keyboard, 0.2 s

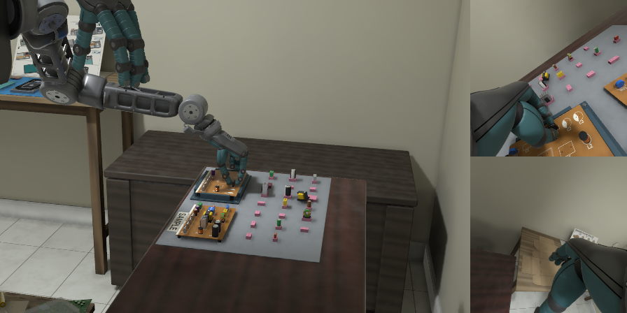R -159 175 814, 0 100 0, 78 0 -62, 96, tips 15 -12 123, 21 106 124, 4 106 125, -13 107 122. L 11 651 1617, 5 100 -1, -99 6 14, 1, tips 15 -34 124, 17 -57 125, 6 -44 63, -10 -42 56. Base. Camera 682, 1 34 94, 100 -2 0

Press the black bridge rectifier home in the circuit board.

L> r8 thumb 0 -1 0 middle 0 0 4 ring 0 2 5
